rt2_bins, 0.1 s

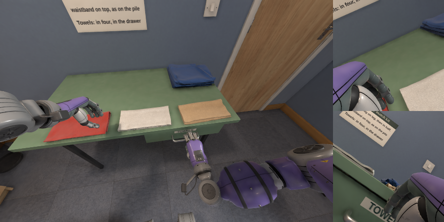R 410 -147 731, 71 0 -70, 70 0 71, 40, tips 15 19 124, 21 74 125, 4 74 125, -12 75 122. L 463 202 918, 9 -21 -97, -100 0 -9, 33, tips 15 -23 124, 21 -70 125, 4 -71 125, -13 -71 122. Base. Head -9 49. Camera 182 -12 1245, 65 -10 -75, -15 -99 0

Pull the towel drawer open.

0 134 128 120 128 127 128 150 128 128 128 128 128 128 128 128 128 128 128 128 128 128 128 128 128 128 167 128 128 128 128 128 128 128 128 128 128 128 128 128 128 128 128 128
